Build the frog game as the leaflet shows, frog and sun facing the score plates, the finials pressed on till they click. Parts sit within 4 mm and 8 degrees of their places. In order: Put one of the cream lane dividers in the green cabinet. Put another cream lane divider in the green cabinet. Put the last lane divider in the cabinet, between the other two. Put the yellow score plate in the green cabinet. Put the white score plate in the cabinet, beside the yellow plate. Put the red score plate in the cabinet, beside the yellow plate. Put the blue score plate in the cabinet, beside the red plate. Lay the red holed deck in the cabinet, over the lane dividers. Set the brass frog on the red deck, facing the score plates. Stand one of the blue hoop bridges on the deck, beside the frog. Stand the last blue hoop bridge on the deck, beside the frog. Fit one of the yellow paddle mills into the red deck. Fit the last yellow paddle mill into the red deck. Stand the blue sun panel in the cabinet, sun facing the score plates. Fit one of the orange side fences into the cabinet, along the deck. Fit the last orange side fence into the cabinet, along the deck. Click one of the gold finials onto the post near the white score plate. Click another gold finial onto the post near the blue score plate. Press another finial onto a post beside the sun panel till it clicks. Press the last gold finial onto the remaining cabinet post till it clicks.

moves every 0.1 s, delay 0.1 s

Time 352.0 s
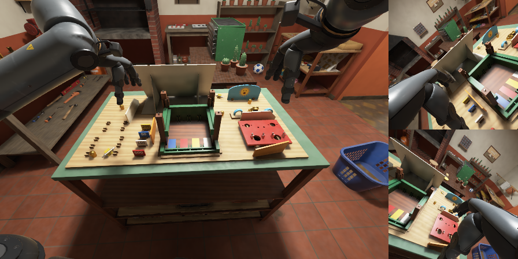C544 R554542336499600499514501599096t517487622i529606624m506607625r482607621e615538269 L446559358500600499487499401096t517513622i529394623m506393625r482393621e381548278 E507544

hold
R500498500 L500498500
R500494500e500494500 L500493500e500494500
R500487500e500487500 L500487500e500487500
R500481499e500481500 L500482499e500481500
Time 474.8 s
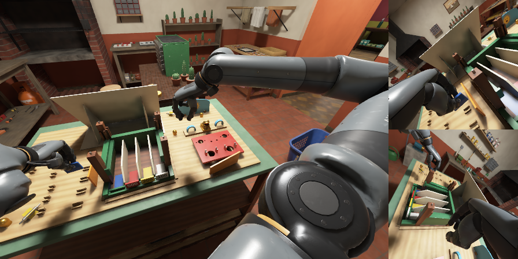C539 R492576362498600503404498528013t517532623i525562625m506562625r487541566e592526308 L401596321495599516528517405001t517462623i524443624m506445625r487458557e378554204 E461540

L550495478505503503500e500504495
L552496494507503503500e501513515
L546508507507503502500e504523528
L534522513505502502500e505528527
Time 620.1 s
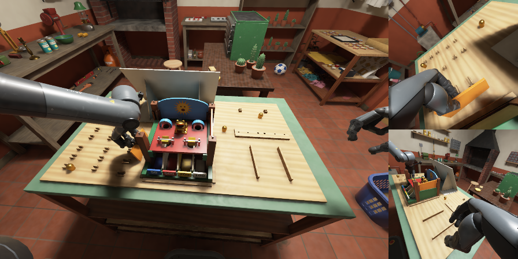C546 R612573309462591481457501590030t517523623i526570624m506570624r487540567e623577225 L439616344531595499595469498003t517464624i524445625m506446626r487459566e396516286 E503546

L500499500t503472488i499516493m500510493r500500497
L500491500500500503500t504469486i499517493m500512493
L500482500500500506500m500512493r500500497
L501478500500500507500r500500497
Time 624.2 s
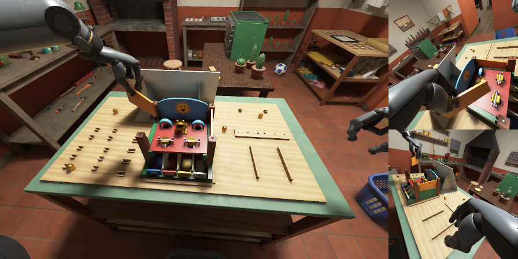C546 R612573309462591481457501590030t517523623i526570624m506570624r487540567e622577225 L453560353506599490428497430000t516462624i524446625m506445624r486457557e385513266 E503546

L506500503500529498500
L506500504500529498500
L506500504500529498500
L506501503500529498500e517501526
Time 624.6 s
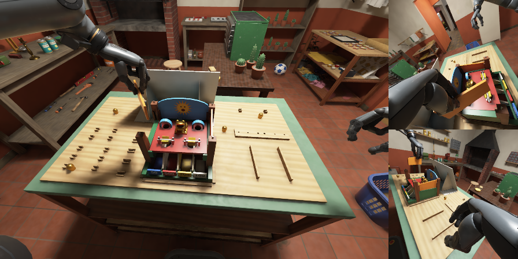C546 R612573309462591481457501590030t517523623i526570624m506570624r487540567e623577225 L455560354505599489408500462000t517462624i524446625m506446624r486457557e389513274 E503546

L505503503501528497500e518502526
L504512502501521498500
L503520501500513499500
L501515501500506500500
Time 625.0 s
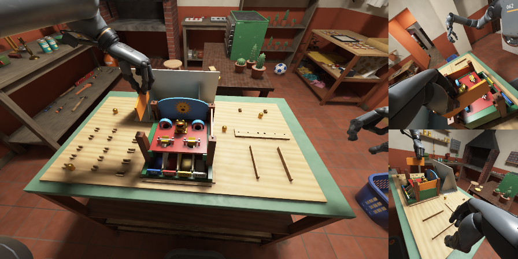C546 R612573309462591481457501590030t517523623i526570624m506570624r487540567e622577225 L458564355503599487400504502000t517462624i524446625m506446624r486457557e396515285 E503546

L499505500
L500500499500500500500
hold
L500500500
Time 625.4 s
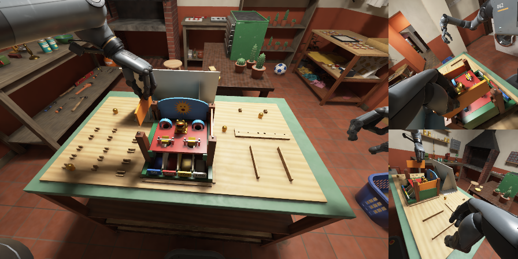C546 R612573309462591481457501590030t517523623i526570624m506570624r487540567e623577225 L458566355503599487400504505000t517462624i524446625m506446624r486457557e397516286 E503546

hold
hold
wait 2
L501503500499502500500
L501507500498503500500
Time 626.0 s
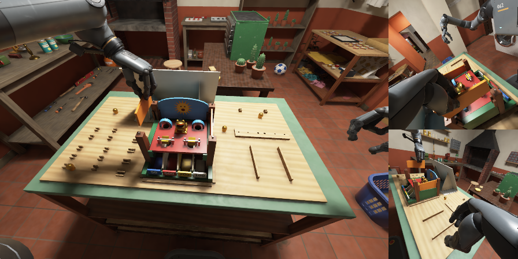C546 R612573309462591481457501590030t517523623i526570624m506570624r487540567e623577225 L458567355503599487400504505000t517462624i524446625m506446624r486457557e397516286 E503546

L501506500
L500503500500501500500
L500504500
L500507500e497508502
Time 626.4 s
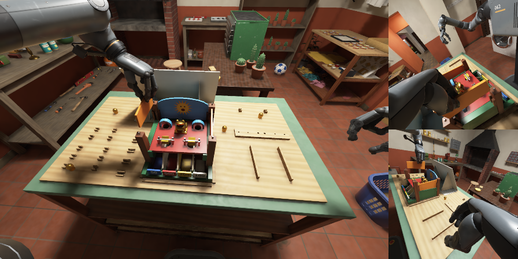C546 R612573309462591481457501590030t517523623i526570624m506570624r487540567e623577225 L458569355503599485400504508000t517462624i524446625m506446624r486457557e397516287 E503546

L500506501
L499505502
L500505501502500500500
L500507498504500500500
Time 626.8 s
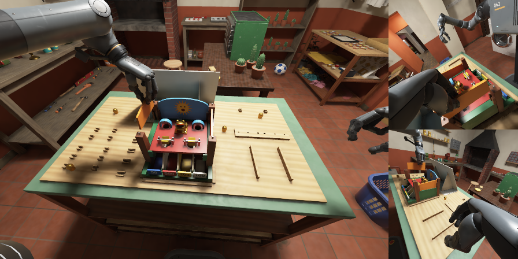C546 R612573309462591481457501590030t517523623i526570624m506570624r487540567e623577225 L458572356503599486400504509000t517462624i524446625m506446624r486457557e397519288 E503546

L500509496505500500500
L500512496505500500500
L499512498
L499512500
